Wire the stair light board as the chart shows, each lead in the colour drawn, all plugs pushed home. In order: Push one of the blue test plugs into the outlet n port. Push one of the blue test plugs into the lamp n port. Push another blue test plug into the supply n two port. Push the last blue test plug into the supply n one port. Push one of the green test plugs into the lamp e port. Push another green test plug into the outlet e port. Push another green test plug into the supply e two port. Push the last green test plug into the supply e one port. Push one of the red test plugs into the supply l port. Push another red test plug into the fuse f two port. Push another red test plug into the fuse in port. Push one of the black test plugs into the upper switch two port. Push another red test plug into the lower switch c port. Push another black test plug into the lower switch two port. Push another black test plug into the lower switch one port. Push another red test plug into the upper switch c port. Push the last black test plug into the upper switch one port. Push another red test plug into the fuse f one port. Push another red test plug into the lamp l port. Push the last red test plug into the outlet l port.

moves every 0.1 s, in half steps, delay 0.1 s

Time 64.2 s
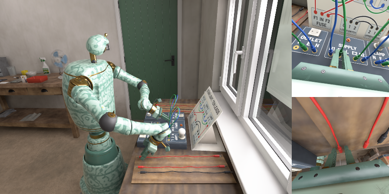C522 R481673457443582503494500400026e449600437 L530659535581557487484500401011e482615614

R502504501 L497506501501500503500
hold
R500504500500498500489
R500502500 L497514501
R502498501501500498481 L499526502500500500500
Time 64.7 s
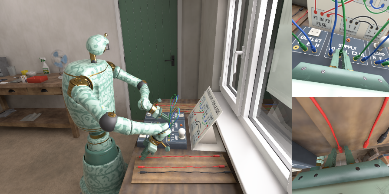C522 R481673457442582503495500400019e449600437 L530659535581557487484500401011e482615614

L499526502
L499524502
L499516502
hold
